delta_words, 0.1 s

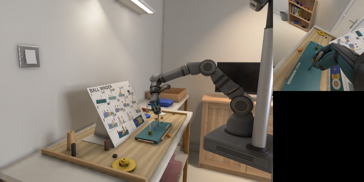R 128 276 1002, 28 94 -20, -57 0 -82, 10, tips 13 26 105, 20 49 105, 5 49 105. Base. Camera 391, 0 15 99, 100 -1 0

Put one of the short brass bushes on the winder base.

R down 30 near 1 tipaway 0 close 10t501511497i499495498m500495498
